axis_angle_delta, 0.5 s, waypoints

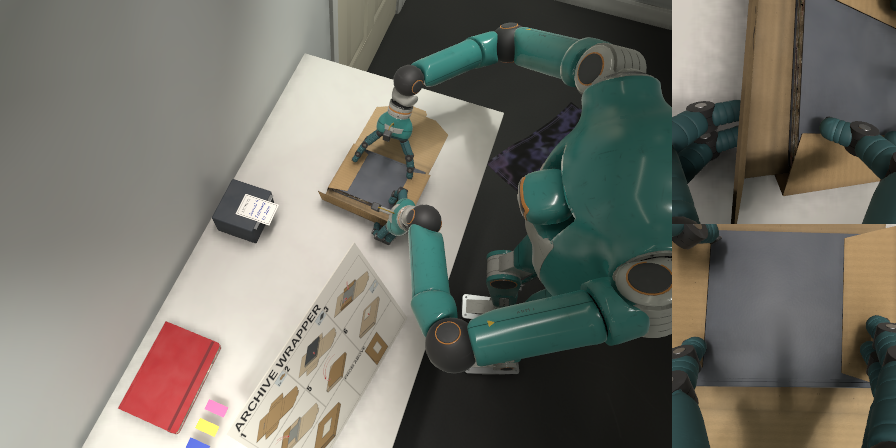R 465 -213 40, 18 46 -87, 95 -30 4, 126, tips 0 -75 145, 12 74 147, -12 73 147. L 453 -75 24, 31 -47 -82, -33 -87 37, 55, tips 0 36 134, 12 -35 135, -12 -36 135. Base. Camera 509 551 1239, 5 -44 -90, -100 -8 -2

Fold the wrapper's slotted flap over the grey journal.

right position: -0.1 0.1 -1.0; rotation: 0.18 0.92 0.34 1.2; gripper: 11.6; thumb: 0.0 0.6 0.2; index: 0.0 0.0 0.0; middle: 0.0 -0.9 0.3
left position: -0.3 -0.8 -0.3; rotation: -0.55 0.83 -0.06 0.4; gripper: 5.4; thumb: 0.0 -0.1 0.0; index: 0.0 0.0 0.0; middle: 0.0 0.2 0.0
base: 0.0 0.0 0.0
